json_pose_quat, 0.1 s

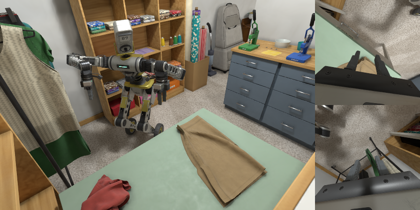R 503 -38 922, 17 3 -99, 80 59 15, 44. L 464 460 943, 17 3 -98, -97 16 -17, 44. Base. Camera 1278 773 1523, -76 -32 -57, -35 94 -7
{"right": {"position": [0.503, -0.038, 0.922], "rotation": [0.069, 0.452, 0.888, 0.052], "gripper": 0.044}, "left": {"position": [0.464, 0.460, 0.943], "rotation": [0.076, -0.646, 0.758, -0.044], "gripper": 0.044}, "base": [0.000, 0.000, 0.000]}

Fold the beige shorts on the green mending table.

{"base": [0.028, 0.002, 0.101]}
